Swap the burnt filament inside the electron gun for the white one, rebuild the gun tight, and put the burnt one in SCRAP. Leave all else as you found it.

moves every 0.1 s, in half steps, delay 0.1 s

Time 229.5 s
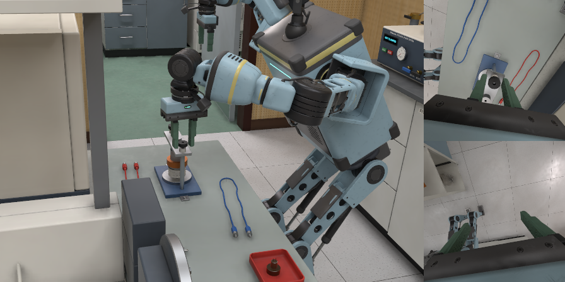C525 R497628752500600501470499595110e552585805 L488645553500600500414500448033e562604539

L500500500500380500500
L500500500500380500500
L500500500500382500500e502494501
L500500500500382500500
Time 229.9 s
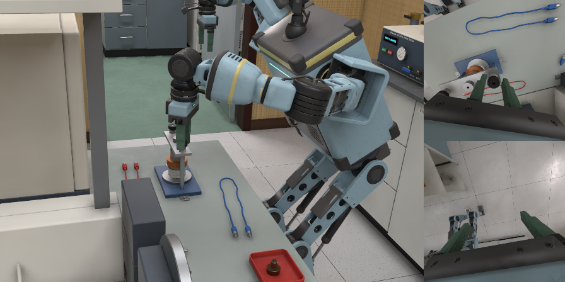C525 R497628752500600501470499595110e552585805 L488645553500600500486500401033e562604539

L500498500500382500500
L500498500502382501500e504488500
L500500500499380502500
L500500500500380500500
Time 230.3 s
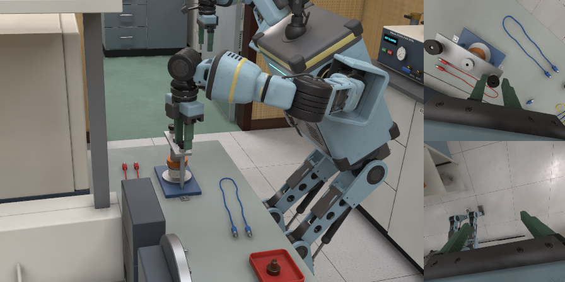C525 R497628752500600501470499595110e552585805 L488645553500600500568500427033e563602539

L500502500500380500500
L500500500500382500500
L500500500502382501500
L500500500502380501500e502490501
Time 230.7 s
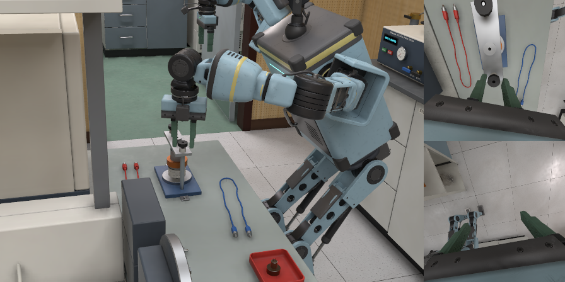C525 R497628752500600501470499595110e552585805 L488645553500600499600500506033e563601540

L500500500500380500500
L499498502500390500483
L500500500500430500500
hold
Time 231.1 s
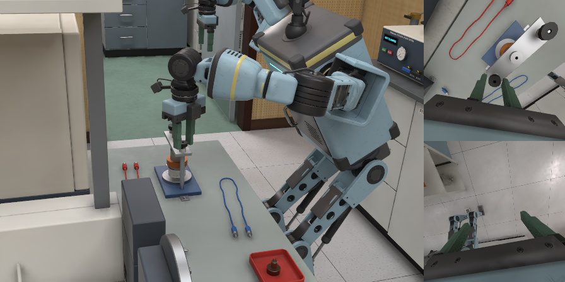C525 R497628752500600501470499595110e552585805 L488645553500600500560500580032e563600540

hold
hold
hold
L501500498500500500490
hold
